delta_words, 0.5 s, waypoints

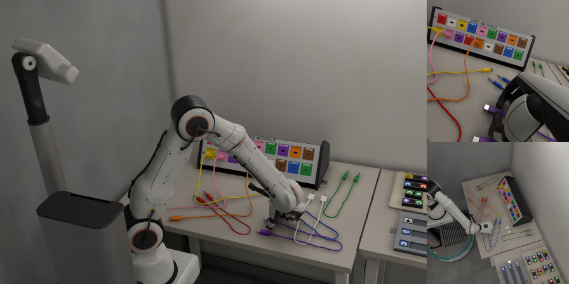R 131 1174 1461, -29 94 17, 51 0 86, 1, tips 25 51 154, 26 83 156, 9 64 90, -15 61 80, -31 59 72. Base. Camera 1178, -3 50 87, 100 7 0

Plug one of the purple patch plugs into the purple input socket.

R left 18 up 48 away 26 tipnear 6 ccw 3 tipleft 2 close 1t501515493i502484492m500500500r500500500l501500500 B500500500
